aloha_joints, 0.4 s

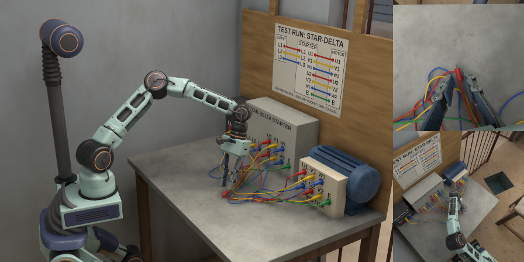R joints -26 50 -60 83 28 80 117, 508 -133 55, -27 -14 -95, -47 88 0, 24. Torso joints 214. Base. Camera -119 -1635 949, 29 88 -38, 95 -32 -1
[-0.450, 0.879, -1.041, 1.446, 0.482, 1.399, 2.049, 0.18, 0.214, 0.000, 0.000, 0.000]

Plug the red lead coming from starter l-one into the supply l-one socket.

[-0.454, 0.920, -1.039, 1.462, 0.510, 1.370, 2.045, 0.18, 0.213, 0.000, 0.000, 0.000]
